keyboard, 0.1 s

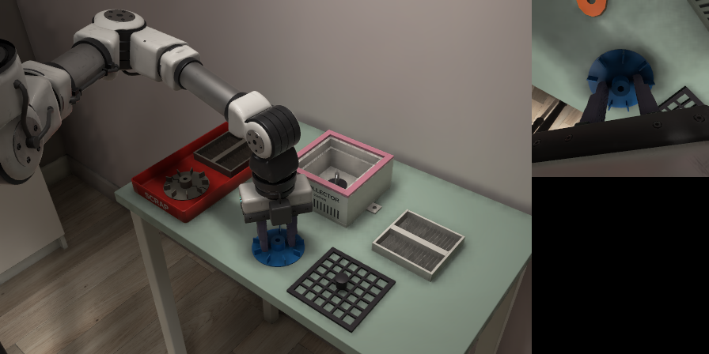R -12 657 673, 0 100 1, 98 0 20, 36. Base. Camera 674, -3 61 79, 100 5 0

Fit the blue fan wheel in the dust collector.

> x36
